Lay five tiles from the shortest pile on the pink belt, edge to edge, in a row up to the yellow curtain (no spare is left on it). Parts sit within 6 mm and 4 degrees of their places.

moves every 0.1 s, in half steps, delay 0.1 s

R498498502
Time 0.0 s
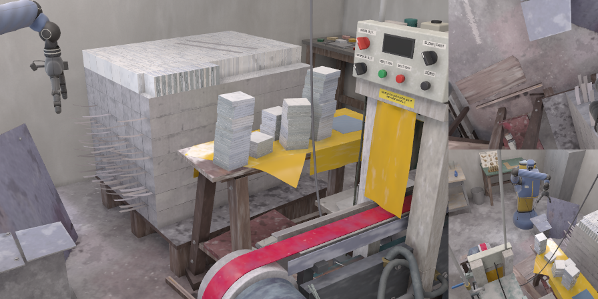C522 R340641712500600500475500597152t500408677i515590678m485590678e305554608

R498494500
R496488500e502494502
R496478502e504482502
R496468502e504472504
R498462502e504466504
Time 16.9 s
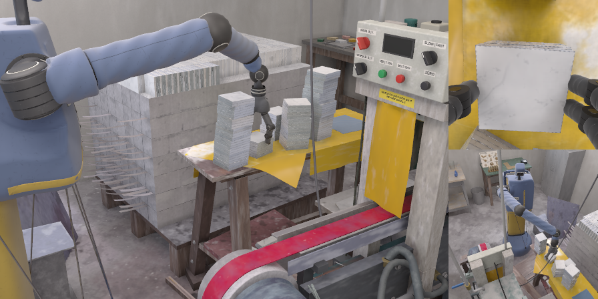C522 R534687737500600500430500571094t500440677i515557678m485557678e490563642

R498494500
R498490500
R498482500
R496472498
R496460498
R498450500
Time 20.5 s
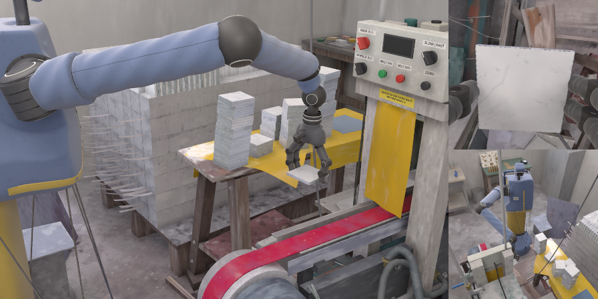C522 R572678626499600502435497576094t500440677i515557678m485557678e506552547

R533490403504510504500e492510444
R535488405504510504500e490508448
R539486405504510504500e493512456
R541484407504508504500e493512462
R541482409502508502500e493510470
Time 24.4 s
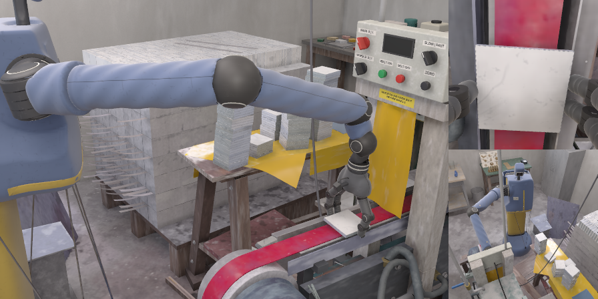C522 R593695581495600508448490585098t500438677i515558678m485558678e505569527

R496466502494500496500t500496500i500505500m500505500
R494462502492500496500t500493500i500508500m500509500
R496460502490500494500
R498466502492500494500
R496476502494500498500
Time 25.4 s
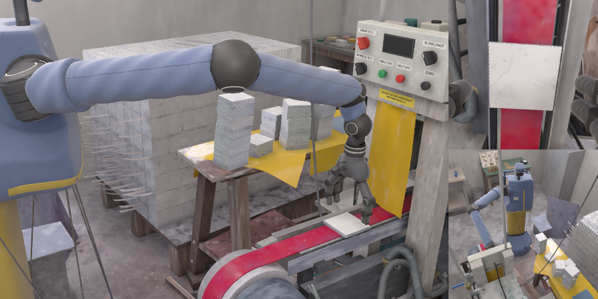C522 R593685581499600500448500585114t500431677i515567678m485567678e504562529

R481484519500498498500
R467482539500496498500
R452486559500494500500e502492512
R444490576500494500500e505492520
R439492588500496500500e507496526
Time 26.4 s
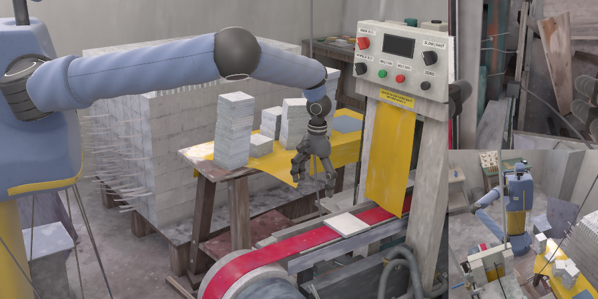C522 R570681620500600500440500580114t500431677i515567678m485567678e506556540

R467492603500494500500
R473494605500494502500
R477494605500494502500
R479494605502494500500e508506584
R479494607502494500500
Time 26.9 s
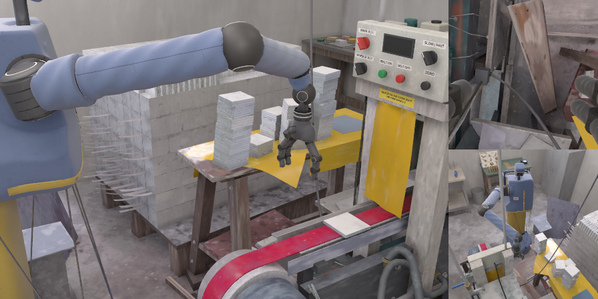C522 R563680649500600500436500577114t500431677i515567678m485567678e509556562

R481492605500494500500
R485494606500496498500
R487494606500496498500
R485494606502494500500e493512600
R485494606502494500500e487510602
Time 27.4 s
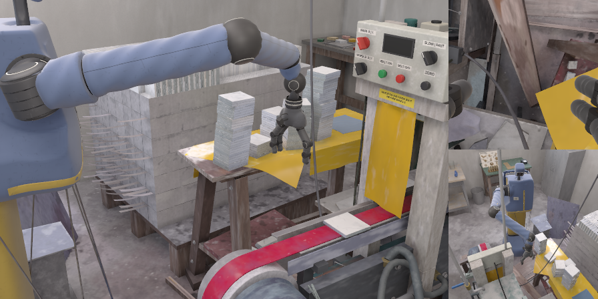C522 R560678678499600500432500573114t500431677i515567678m485568678e508558588

R485494606500494498500
R483494607500496498500
R481492607502496498500
R475494605
R469494601500498500500e465520605
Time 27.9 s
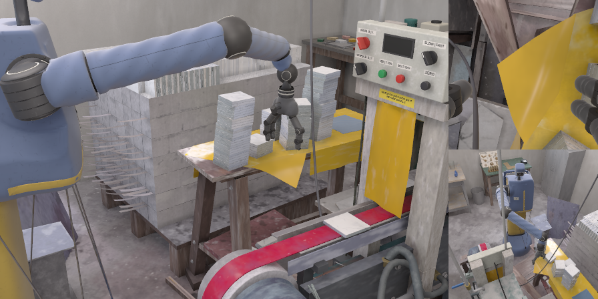C522 R556677707500600500429500571114t500431677i515567678m485568678e502562616

R459496597e461514599
R449496594
R436500582
R430506568
R437512552500502498500
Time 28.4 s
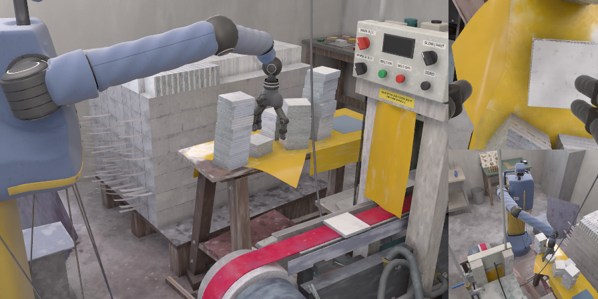C522 R542678731499600500429500570114t500431677i515567678m485568678e493565636

R449516535
R465514521502502500500
R480510511
R492504504
hold
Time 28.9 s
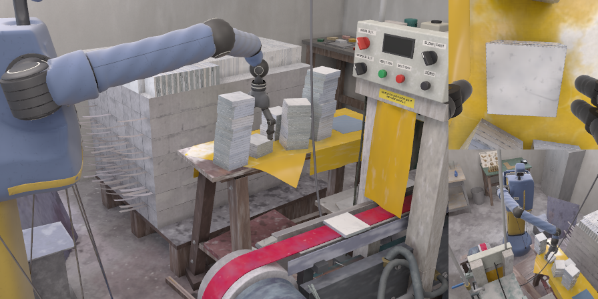C522 R534682737500600500430500571114t500431677i515567678m485568678e492567640

R496498500
hold
hold
hold
R500498498
R500498496
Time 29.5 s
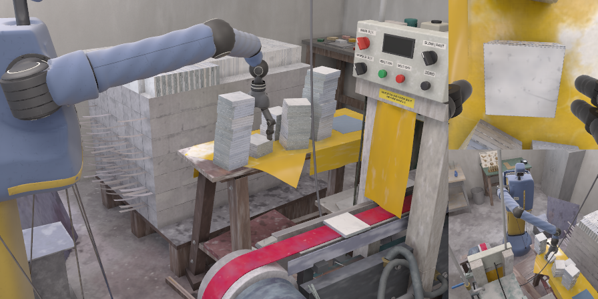C522 R534682737500600500430500571114t500431677i515567678m485568678e492567639

hold
hold
hold
R496508500
R496518502
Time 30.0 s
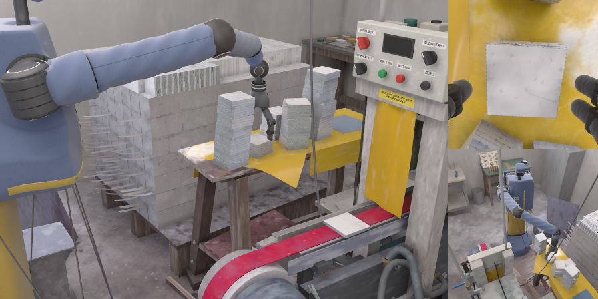C522 R534683737500600500430500571114t500431677i515567678m485568678e493568639

R496524502
R498526500
R498522498
R498512500
R498504500
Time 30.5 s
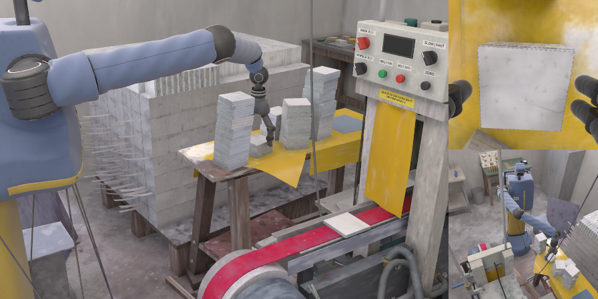C522 R534689737500600500430500571114t500431677i515567678m485568678e493572640

hold
hold
hold
Rt500509500i500492500m500492500
Rt500513500i500488500m500488500
Ri500488500m500488500
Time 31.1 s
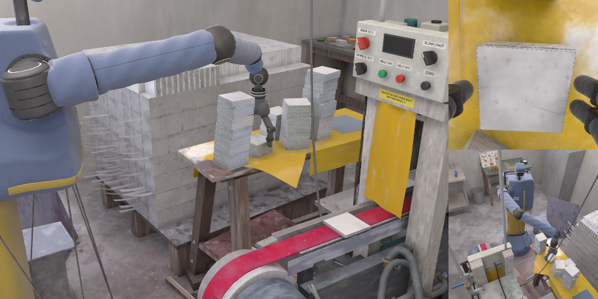C522 R534689737500600500430500571101t500438677i515561678m485561678e493572640

Ri500495500m500495500
Rt500497500i500498500m500498500
Rt500505500i500492500m500492500
Rt500514500i500486500m500486500
Rt500517500i500486500m500486500
Rt500520499i500482499m500483499
Rm500483499
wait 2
R498494498
R498488500
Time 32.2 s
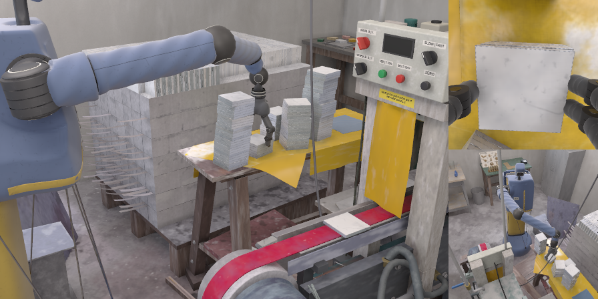C522 R534689737500600500430500571094t500440677i515557678m485557678e493572640

R498478500
R496468500
R496456498
R498450498
R498456500e490478512
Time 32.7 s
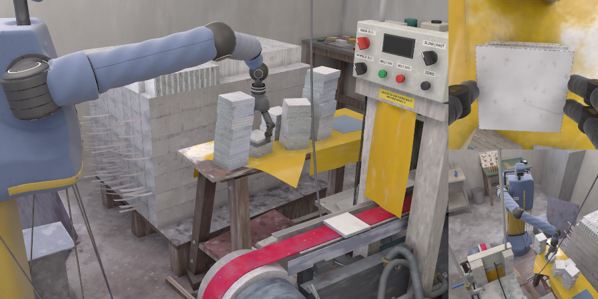C522 R534682737500600500430500571094t500440677i515557678m485557678e493567638

R496468500
hold
R498492500
hold
hold
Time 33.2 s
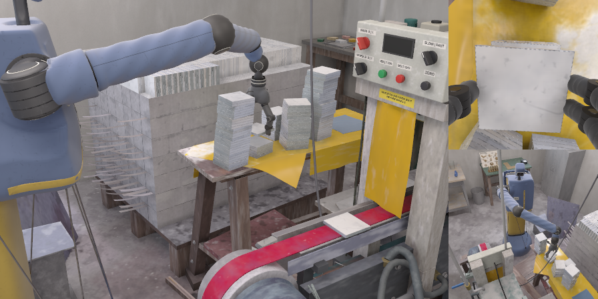C522 R534677737500600500430500571094t500440677i515557678m485557678e492564639

R506490494498498500500
R520486487498496500500
R539490473500494500500
R557498456500492500500
R564502436500492500500
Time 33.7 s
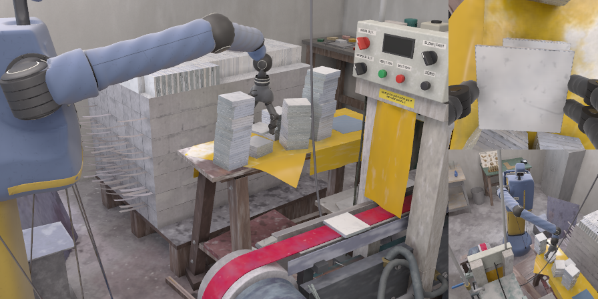C522 R540675733500600500427500569094t500440677i515557678m485557678e493563637

R560504422500494500500
R547504409e532492427
R529502401
R517500397500500498500
R513502396500502498500
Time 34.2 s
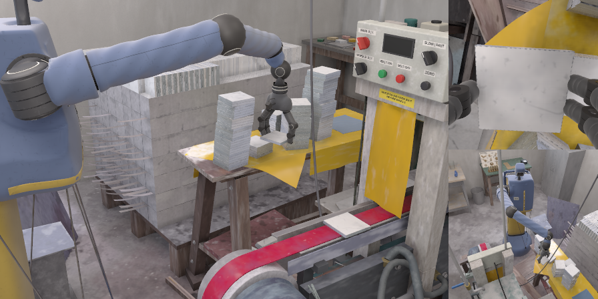C522 R553678709500600500425500566094t500440677i515557678m485557678e503560614

R511500396500504500500
R509500398500506502500e521496409
R507502398500506502500e515492412
R507502396498506500500e513498412
R505500396498506500500e511502412
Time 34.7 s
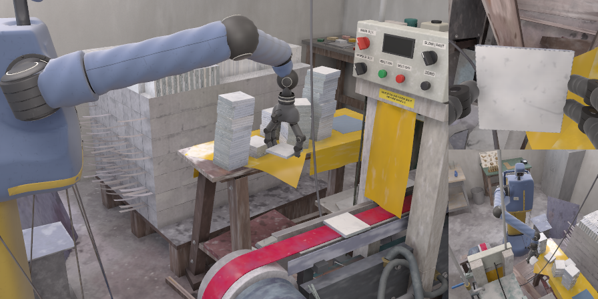C522 R556679679500600500428500569094t500440677i515557678m485557678e508557585

R505500398500506502500e507502412
R505500396500506500500e503502412
R503500396498506500500e499502414
R503500396498508500500e498504418
R503500396500508502500e493502414
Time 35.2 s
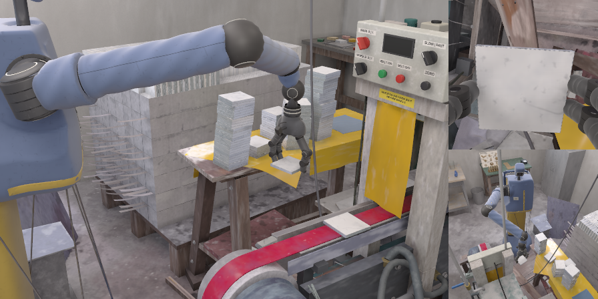C522 R558681650501600500432500573094t500440677i515557678m485557678e509556558

R503500396500506502500
R503500396500506500500
R505500396500508502500
R505500396502508504500e482506419
R505500396502506504500e478506417
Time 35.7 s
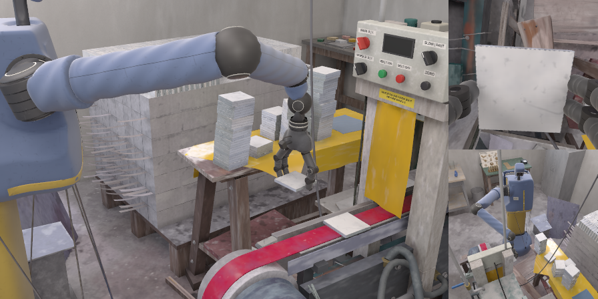C522 R559682621499600501437498578094t500440677i515557678m485557678e504557532

R505500396502506502500e476510417
R505502396504506504500e474514419
R503502396504506504500e472514423
R503502394504508504500e470514425
R505500396502508504500e470514431
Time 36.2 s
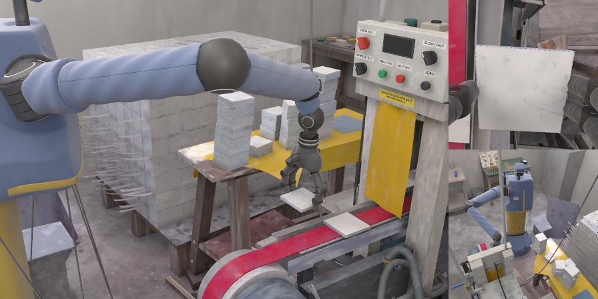C522 R561684591496600506442493581094t500440677i515557678m485557678e495559508

R505502400502506502500e470516437
R503504406502506502500e470514443
R502506420500506500500e479516459
R502510440498504500500e487514474
R501512462498502500500e494512486
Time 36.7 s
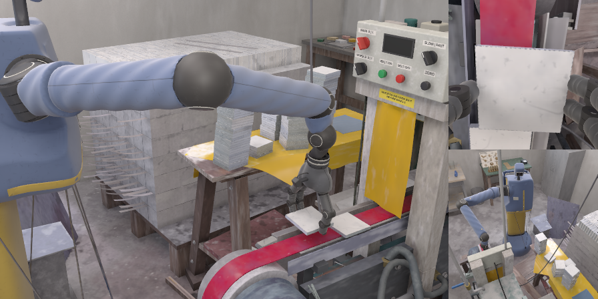C522 R562686566495600508447490584094t500440677i515557678m485557678e488562494

R499508480498502500500e498508494
hold
R496496500
hold
hold
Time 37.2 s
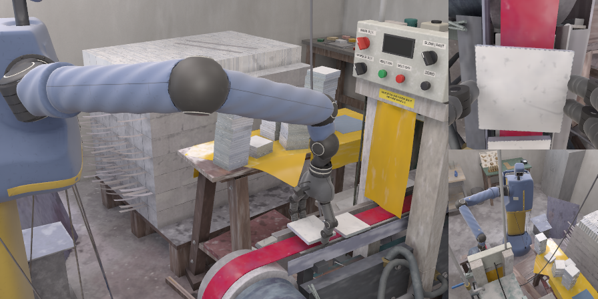C522 R562689562495600508448491585094t500440677i515557678m485557678e487563492

hold
hold
R498494504
hold
R498494504
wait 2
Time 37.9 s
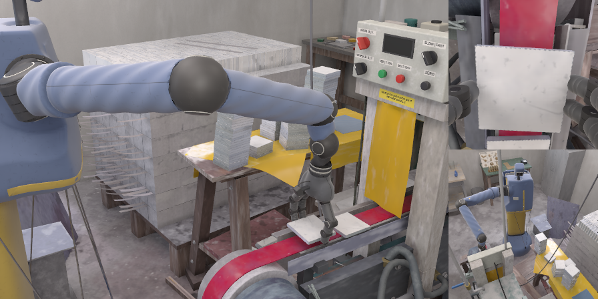C522 R563689562495600508448491585094t500440677i515557678m485557678e487563493

hold
R502504506502500498500
R510514512
R521522517
R529524523500500500500e529532537
R533518527e529540537
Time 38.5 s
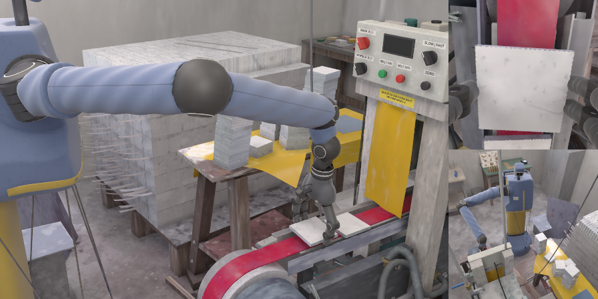C522 R566693565495600509448490585094t500440677i515557678m485557678e491567498

R539506529
R541498529
R541494531
R543494531
R543496531
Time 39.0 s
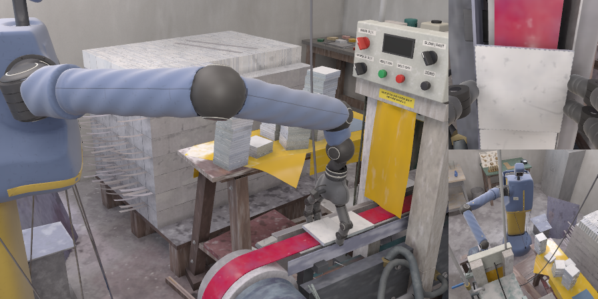C522 R578695572495599508448490585094t500440677i515557678m485557678e498570510

R543496531
R543494531
R539494529
R533496525502500500500
R527496519
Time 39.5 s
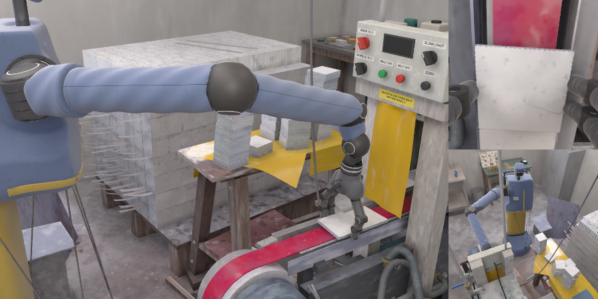C522 R590695580494600508448490585094t500440677i515556678m485557678e504573524

R518496515e513506538
R510498512
R504500506
R500500502
hold
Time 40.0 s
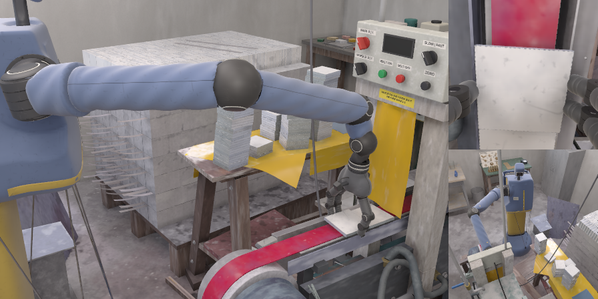C522 R594695582495600508449490585094t500440677i515556678m485556678e506573528

hold
hold
R500498502
R502498500
hold
hold
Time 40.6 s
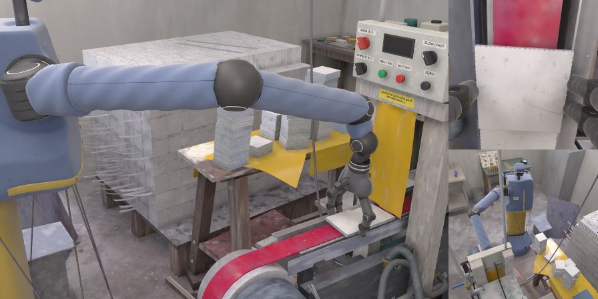C522 R595696582495600508449490585094t500440677i515556678m485556678e506573529

hold
Rt500510500i500492500m500492500
R496496502t500501500i500500501m500500501
R496492502500500500500t500499500i500502500m500502500
R496486502498500498500t500498500i500503500m500503500
R496476502496500496500t500496500i500503499m500503499
R494468500496500496500t500492500i500508500m500508500
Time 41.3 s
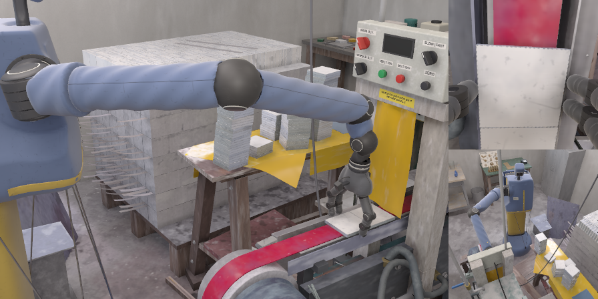C522 R595694582496600507448492585099t500437677i515559678m485559678e505571528

R492462502494500496500t500494500i500508500m500508500
R494458502490500496500
R496466504492500496500
R496478502494500496500
R496486500
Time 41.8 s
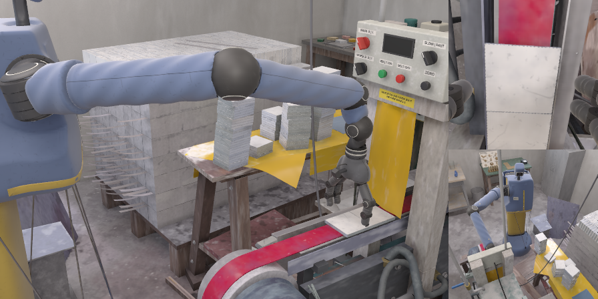C522 R594686582500600501448499586113t500431677i515567678m485567678e504565528

hold
hold
R498498502
R496496504
R490490508500498500500
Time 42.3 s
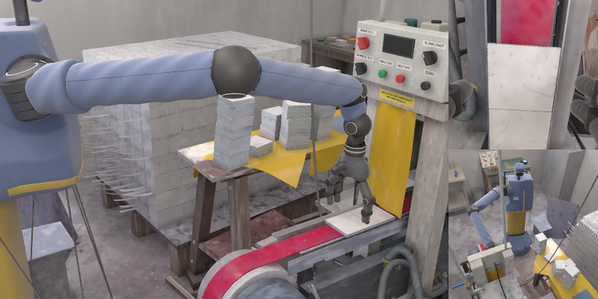C522 R594685582500600500448500586113t500431677i515567678m485567678e504565528

R480484517500496500500
R463484537500494500500
R450488555500494500500e502492510
R440492572500494500500e504494516
R436492584500492502500e505496520
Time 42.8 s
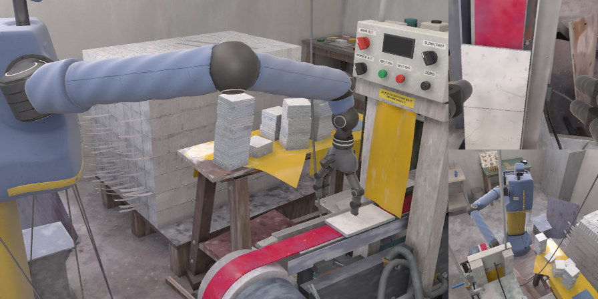C522 R584682594501600500444500583113t500431677i515567678m485567678e504561528

R439494590500492502500e509500532
R445494594500492502500e511500542
R451494595500492502500e513502550
R455494597500492500500e514504554
R461494599502492500500e516506566
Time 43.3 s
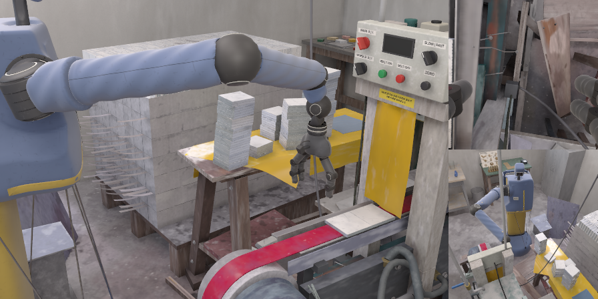C522 R570681620500600500438501578113t500431677i515567678m485567678e506560539

R467496603502492502500e514506572
R473494605500494500500
R475494605500494500500
R477494605502492500500
R481496605500492500500e507508590
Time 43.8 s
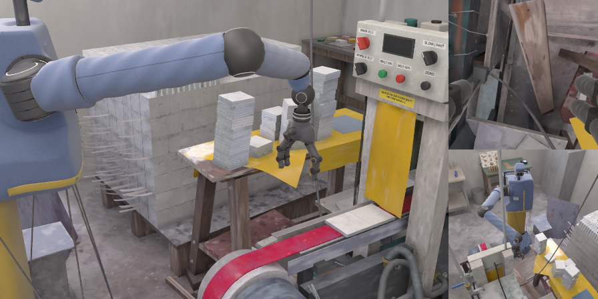C522 R563681649500600500433500574113t500431677i515567678m485567678e510561560

R483496607500494500500e503506598
R485494608500494500500e499508598
R485496606502494500500e497512598
R487494606502494498500e493512598
R487496604500496498500
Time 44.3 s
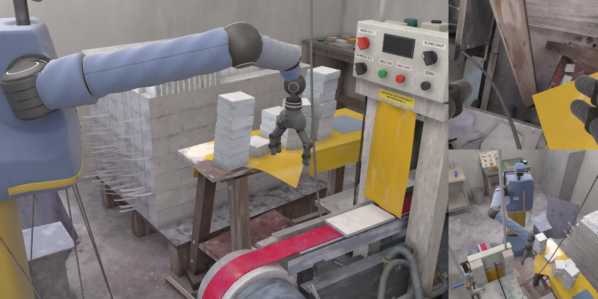C522 R560680678499600500428500570113t500431677i515567678m485567678e509561588

R483496605500496500500
R481496607
R481496605502496498500
R475494603
R469494601
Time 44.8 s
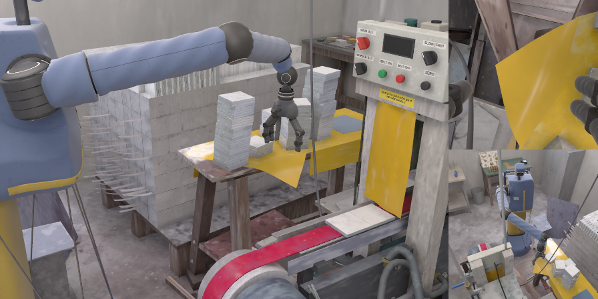C522 R555679707499600500426499567113t500431677i515567678m485567678e503566615

R461498599e461514603
R451500595500502498500e459514597
R438500584500504498500
R430506568500506500500
R437512550
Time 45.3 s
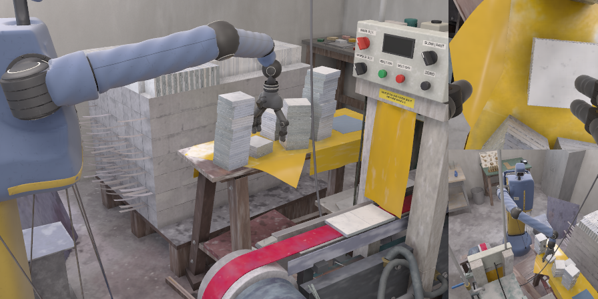C522 R541680732499600500428500570113t500431677i515567678m485567678e494568636

R449516535502504500500
R465514523502504500500
R482510511
R490506504
R494500500500500500500
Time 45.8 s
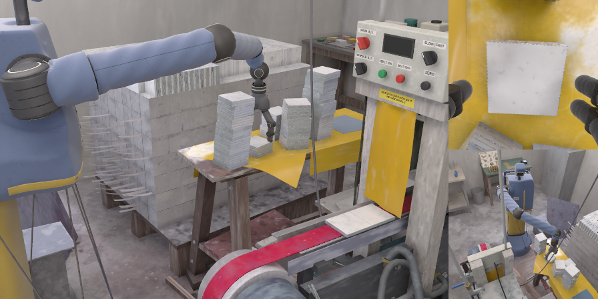C522 R534684738500600500430500571113t500431677i515567678m485567678e493571640

hold
R498496500
R498500500
R496508500
R496516500
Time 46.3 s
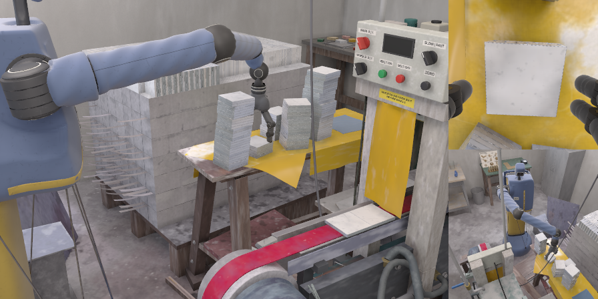C522 R533685738500600500430500571113t500431677i515567678m485567678e493572640

R496522500
R496526500
R496522498
R498514498
hold
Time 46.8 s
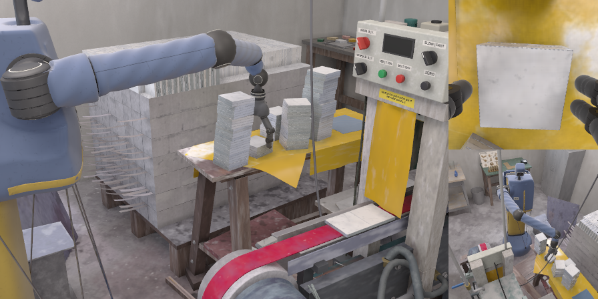C522 R533691737500600500430500571113t500431677i515567678m485567678e493576640

hold
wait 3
R498498498
hold
R496498498
hold
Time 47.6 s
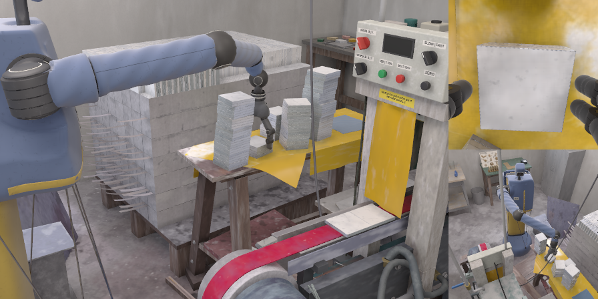C522 R533692737500600500430500571113t500431677i515567678m485567678e493576640

hold
R498498500t500506500i500497500m500496500
Rt500514500i500489500m500488500
Rt500512500i500489500
Ri500489500m500489500
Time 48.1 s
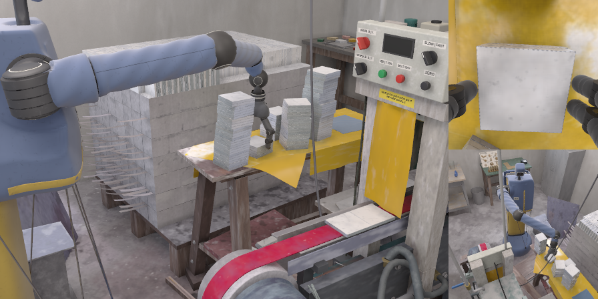C522 R533692737500600500430500571097t500440677i515560678m485560678e493576640

Rt500496500i500499500m500498500
Rt500504500i500494500m500493500
Rt500514500i500489500m500488500
Rt500518500i500487500m500487500
Rt500519499i500484499m500483499
Rt500520498
Ri500484499m500483499
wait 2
R498492500
R498486500
R498478498
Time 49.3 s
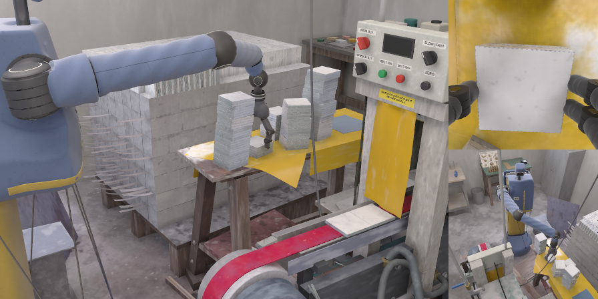C522 R533691737500600500430500571094t500440676i515557678m485557678e493576640

R496468498
R496456500e492474508
R498450500e488462512
R498456500e488464510
R498470500e490480510
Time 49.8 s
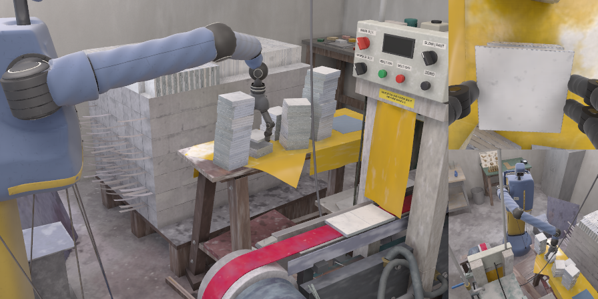C522 R533682737500600500430500571094t500440676i515557678m485557678e492566639

R498482500e492494512
hold
hold
hold
R506490496500496500500
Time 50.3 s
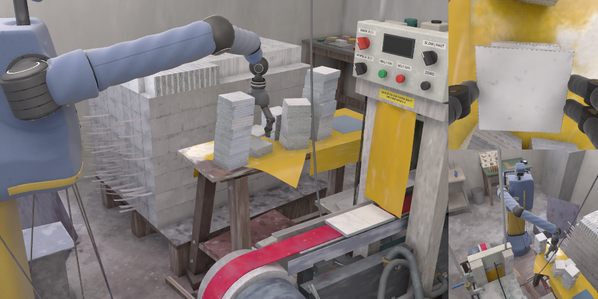C522 R533679737500600500430500571094t500440676i515557678m485557678e492565639

R518486487500494498500
R539490473500494498500
R557496456500492500500
R564500438500490500500
R562504424500492500500
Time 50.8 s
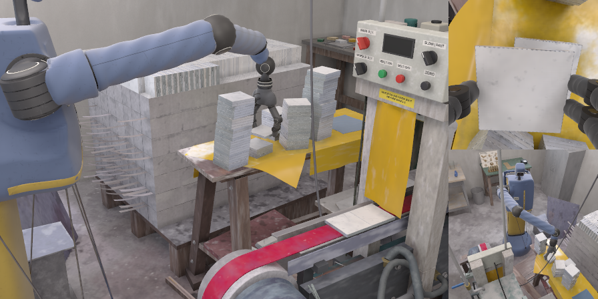C522 R544678730500600500425500566094t500440676i515557678m485557678e495564634

R547502411500496500500e532496429
R531500401500496500500e535490413
R521498397500498498500e533488409
R515502396500502500500e529490409
R511500398500504500500
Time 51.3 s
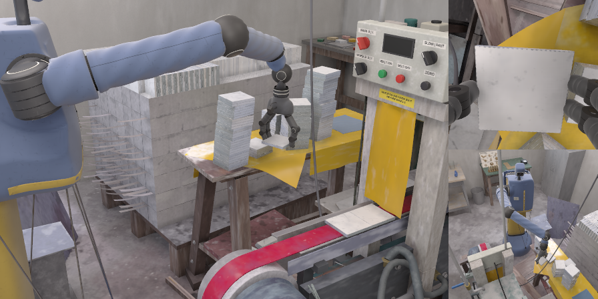C522 R554680703500600500423500564094t500440676i515557678m485557678e504560608

R509500398500504500500
R507500398498506500500
R507500396498506502500e514498416
R507500398500506502500e509494414
R507500396500508500500
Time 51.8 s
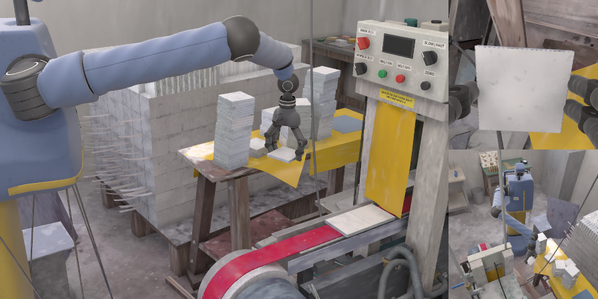C522 R557681674500600501426500567094t500440676i515557678m485557678e509557580

R509498396498508500500
R509498398498506500500
R507500398500506502500e498502418
R507500398500508502500e494498418
R507498398500508500500
